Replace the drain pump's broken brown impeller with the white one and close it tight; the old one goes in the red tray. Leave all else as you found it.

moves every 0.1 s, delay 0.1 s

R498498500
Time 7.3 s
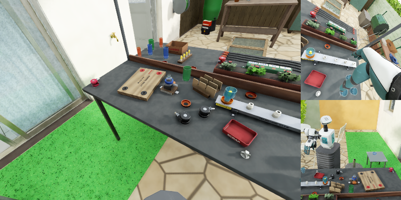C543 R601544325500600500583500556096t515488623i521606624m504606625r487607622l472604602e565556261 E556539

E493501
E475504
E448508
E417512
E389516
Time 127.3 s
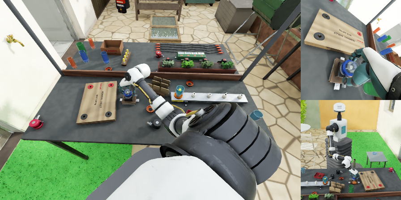C554 R461661381501600501401501511062t515508624i524585625m506585625r490540566l479539560e523619312 E457554

R500497499499455501500
R500497499499468501500t500506500i500494500m500494500
R500497498499482500500t500512500i500488500m500488500
Rt500512500i500488500m500488500
R500498498500501500500t499500500i499500500m500500499
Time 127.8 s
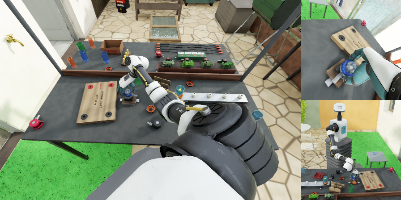C554 R461661381500600500407500463048t515514625i524577626m506578626r490540566l479539560e515611321 E457554

R501498499500505500500t500505499i499500499m500499499r500500499l500500499
R501498499500512500500t501513498i499497499m500496498r500500497l501500497
R500499499500521500500t502516498i499493499m500492499
R500499499500535500500m500492498r500500497
R500498499500548500500t502516497i499490499m500489498r500500497l501500498
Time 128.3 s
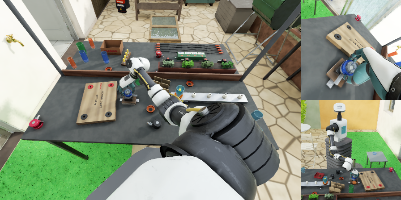C554 R461661381500600499400500490047t515516624i524578625m506579625r490540563l479539557e521616316 E457554

R500499498500555500500t501516497i499489499l500500498
R500499498501557500500r500500497l500500498
R500499499500557499500i499490499r500500497l500500498
R500499499500558499500
R500499499500558499500r500501497l500501498
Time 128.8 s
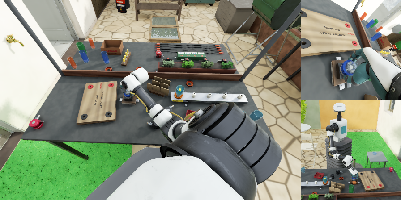C554 R461661381499600499434500575047t515516624i524577625m507578625r490540559l479539554e519627298 E457554

R500499499501558499500
R500499499500557499500
R500499499500557499500r499501499l500501499
R501499499500557499500
R501499498500558499500
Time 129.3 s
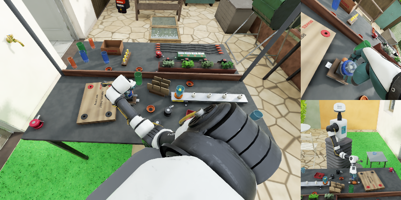C554 R461661382499600500525500597047t515516624i524577625m507578625r490541557l478541552e500625292 E457554

R500499498500558499500t501517497m499491498r500501499l500501499
R500499499500557499500
R500498498500554500500
R501498498500551500500
R501499498500544500500
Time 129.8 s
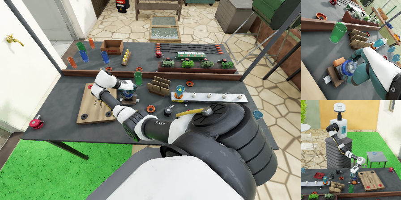C554 R461662381500600501593500538046t515516624i524577625m506577625r490542556l478542551e483609305 E457554

R501499498499534500500
R501498498500521500500
R501498498500510500500
hold
hold
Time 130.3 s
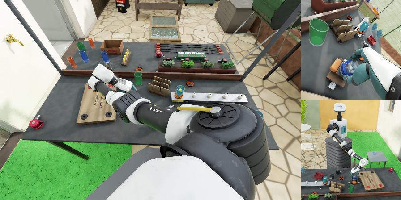C554 R461662381501600500600499505047t516515624i524577625m506577625r490542556l478542551e478598313 E457554

Rt500516498i499493499m500493499r500501500
R500498498500498501500t500507499i500497499m500497499
R500498498500495501500t500499500i500501500m500501500r500499500
R500498498500491500500t500497500i500503500m500503500r500499500
R500498499500484500500t499496500i500504500m500504500
R500498499500476500500t499494500i500508500m500507500r500499502l500499501
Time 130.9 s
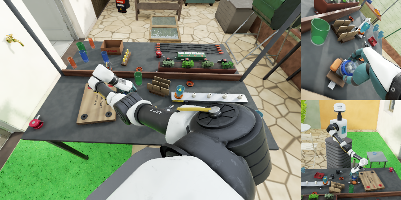C554 R461662381500600500599500513051t516513624i524579625m506579625r490542556l478542551e480602310 E457554

R500499499500464500500t499495500i500506500r500499506l501498505
R500499498500454500500t499497500r500499505l500499503
R500499498500447500500l501498506
R501498498501445500500r500500502
R501498499501444500500r500500502
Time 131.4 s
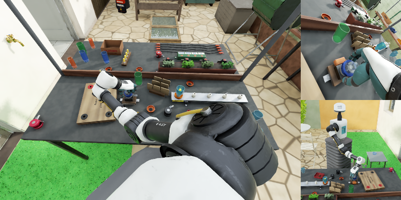C554 R461662381500600499568501574063t515508624i524585625m506585625r490540561l478540556e492620296 E457554

R501498499501444500500t500501500r500500502l500500502
R500498499500444500500r500500502
R500498499500444500500r500500502l500500501
R500498499500444501500r500500502
R500498499500444501500
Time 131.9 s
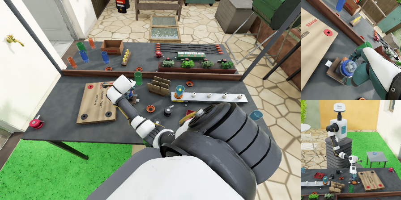C554 R461662381501600500480500598062t515508624i524585625m506585625r490540565l478539559e511628292 E457554

R499498499500444501500
R499498499500444500500
R500498499499444500500
R500498499499445500500
R500498500499444501500
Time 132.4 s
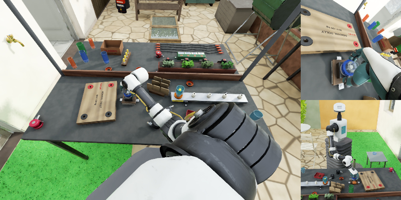C554 R461662381501600501409501541062t515508624i524585625m506585625r490540566l479539559e524622307 E457554

R499498500499445501500
R499497499499454501500
R500496498499466500500t500505500i500495500m501495500
R500497498499481500500t500512500i500488500m501488500
Rt500512500i500488500m500488500
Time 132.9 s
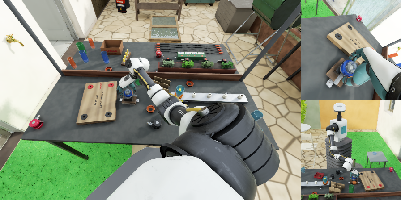C554 R461661381500600500405500467058t515511624i524583625m506583625r490540566l479539559e516612321 E457554

R501498499500501500500t500501500i499499500m500499500
R501498499500505500500t500507499i499499499m500500499r500500499l500500499
R501499499500511500500t501514498i499496499m500496498r500500497l501500497
R500499499500519500500t502517497i499492499m500492498
R500499499500533500500t502515498r500500497
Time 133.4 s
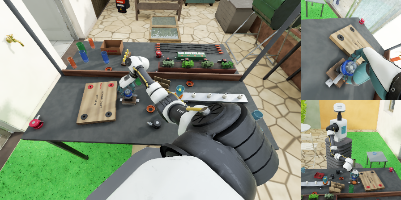C554 R461662381500600500403500474048t514516624i524579625m507579625r490540564l479539558e519614319 E457554

R500498498500547500500t502516497i499490499m499490498r500500497l501501497
R500498498500555500500
R500499498500556500500r500500497
R500499499501557500500i499490499r500500497l500500498
R500499499501557499500
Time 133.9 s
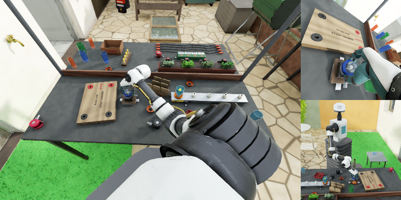C554 R461662381499600499415500552047t515517624i524578625m506578625r490540560l479540554e523625301 E457554

R500498499500557499500
R500499499500558499500t500516498r499501498l500501498
R500499499500557499500
R500499499501557499500
R500499499500557499500
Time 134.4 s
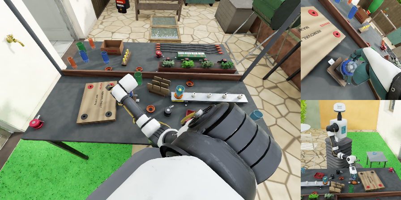C554 R461662381499600499494501600047t515516624i524578625m506578625r490541557l479541551e504626291 E457554

R501499499500558499500t500517497r500502499l500501500
R501499499500557499500
R501499499500557499500
R500499499500555499500
R501499498500552499500
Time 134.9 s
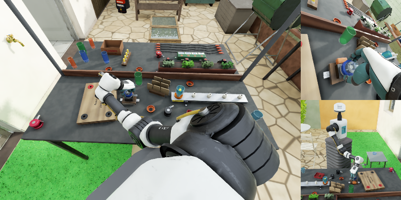C554 R461662382500600500579500562047t514516624i524577625m506577625r490543556l478542551e486613302 E457554

R501498498500544500500
R501499498500535500500
R501499498500523500500
hold
Rt503518497m501492499
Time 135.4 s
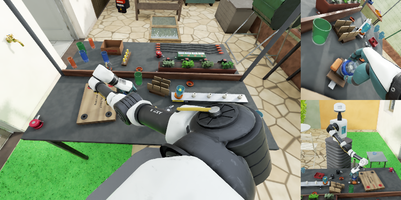C554 R461662381500600500600500506047t514516624i524577625m506577625r490543556l478542551e478598313 E457554

hold
hold
Rt501513498i499494499m500495499
R501498498500498500500t500504500i499498500m500498500
R500498498500496500500t499499500i500501500m500501500
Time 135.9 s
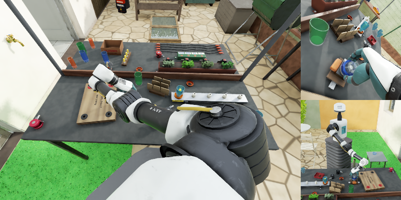C554 R461662381500600500600500506047t515515624i524577625m507577625r490543556l478542551e478598313 E457554

R500498498500492500500t499497500i500504500m500504500
R500499498500485500500t499495500i500506500m500506500
R500499498501476500500t500493500i500507500m500508500r500497503l500500503
R500498499501464500500t500495500m500505500r500498506l500499504
R500498499501453500500t501498500i499502500r500499505
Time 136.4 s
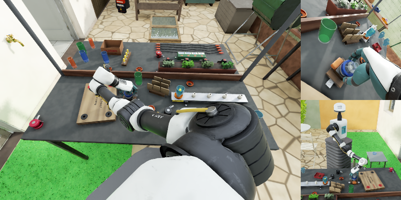C554 R461662381500600500593500538062t514508625i524585625m507585625r490540559l478541553e483609305 E457554

R500498499500447500500r500500503l501498505
R500498498500445500500r500500502l501498503
R500497499501445500500r500500502l501499503
R500498499501445500500r500500502l500500502
R501498499501444500500r500500502l500500502
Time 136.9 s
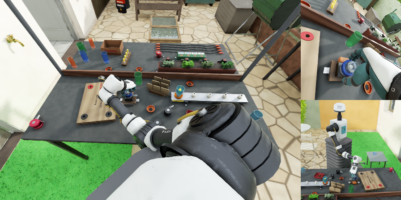C554 R461662381500600500527500596063t515508624i523585625m507586625r490540563l479539558e499624292 E457554

R500498499500443500500r500500502
R500498499500444500500r500500502
R500498499500445501500
R500498499500444501500
R499498499500444500500
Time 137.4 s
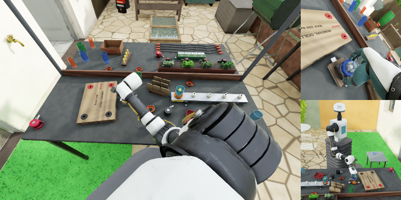C554 R461662381500600500437500578063t515508624i523585625m507586625r490540566l478539560e519627297 E457554

R499498499499444500500
R500498499499444500500
R500498500499444501500
R500498500499445501500
R499497499499454501500
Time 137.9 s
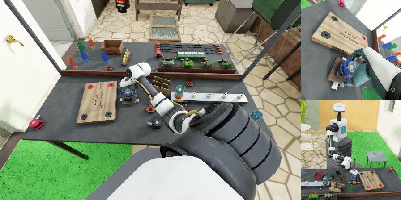C554 R460662381500600501400500494063t515508624i523585625m507586625r490540566l478539560e521617315 E457554

R499496499499466500500t500505500i500495500m500495500
R500497498499481500500t500512500i500488500m500488500
R500497498499493500500i500488500m500488500
R501498498500501500500t500506500i500498500m500497500
R501498498500505500500i500500499m499500499l501500499
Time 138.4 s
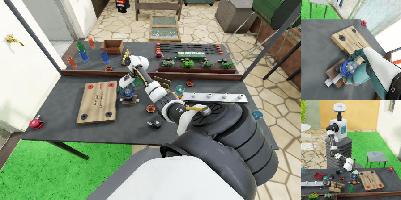C554 R460662381500600500407500464049t515514625i524577626m507577626r490540566l478539560e516611321 E457554

R501499499500511500500t501511498i499497499m499497498r500500497l501500497
R500499499500519500500t502516498i499492499m499493498
R500499499500533500500t503514498m500493498r500500497
R500499498500547500500t502517497i499489499m500490498r500500497l501500497
R500499498500555500500
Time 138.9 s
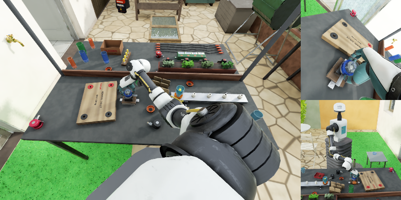C554 R461662381500600500400500507047t515516624i523578625m506578625r490540562l479539556e523618313 E457554

R500499498500557500500r500500497
R500499498500557500500r500500497l500500498
R500499499501557499500
R500499499501557499500r500501497l500500498
R500499499500557499500
